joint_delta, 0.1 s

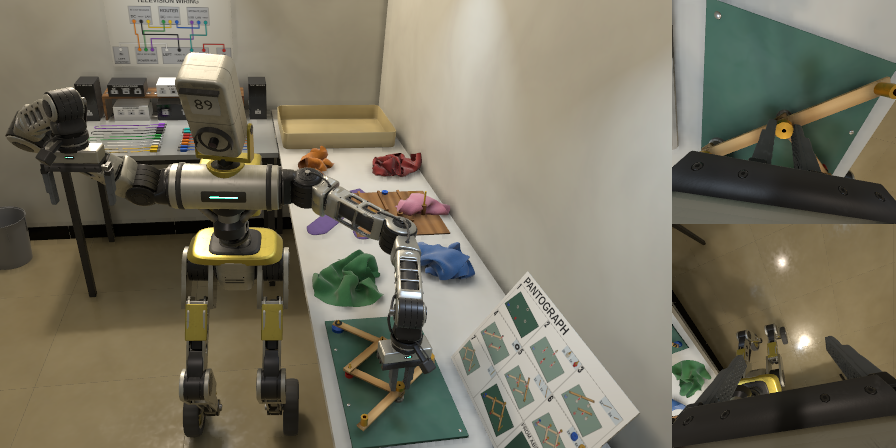R joints 156 50 -115 95 -47 115 -135, 330 -268 421, 0 0 -100, 0 -100 0, 110. L joints 77 54 -77 62 -98 88 -163, 524 434 54, 0 0 -100, 16 -99 0, 22. Torso joints 340. Base. Camera 1403 192 999, -86 7 -51, 6 100 5

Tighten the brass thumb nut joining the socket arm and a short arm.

R500499500499500500500500 L499500500500500499500511 B500500500
